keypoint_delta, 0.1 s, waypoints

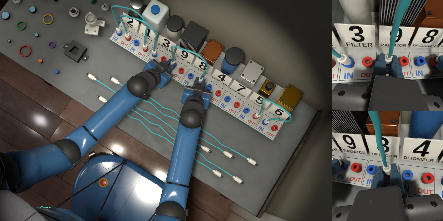R 120 1433 346, 19 67 72, 97 0 -25, 14. L 12 1432 414, 50 68 54, 74 0 -68, 12. Base. Camera 1497, 0 99 17, 100 0 0

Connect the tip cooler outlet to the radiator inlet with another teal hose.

R503526504511508489485508495 L502526503487508502505508486 B500500500
